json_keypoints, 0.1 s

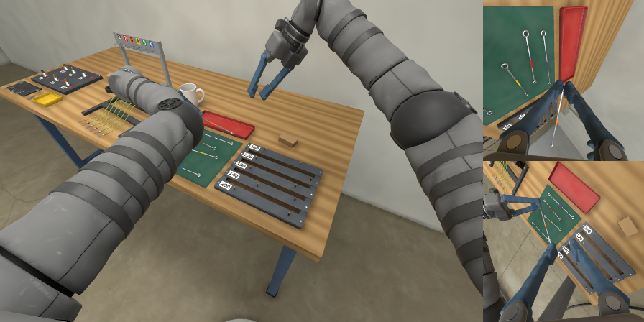R 682 35 263, 3 46 -89, 49 -78 -39, 29. L 739 257 123, 43 -60 -67, 62 -35 71, 3. Camera 100 10 574, 69 9 -72, 13 -99 0
{"right": {"points": [678.5, -20.2, 369.8, 670.1, 54.0, 272.8, 693.8, 15.9, 253.8]}, "left": {"points": [687.2, 328.9, 203.2, 746.3, 252.8, 130.8, 732.0, 260.9, 114.4]}}

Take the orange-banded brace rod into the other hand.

{"right": {"points": [680.0, 26.4, 343.8, 672.3, 100.7, 246.8, 695.6, 62.4, 227.8]}, "left": {"points": [699.8, 312.7, 201.2, 762.3, 223.3, 150.0, 751.5, 229.3, 131.2]}}
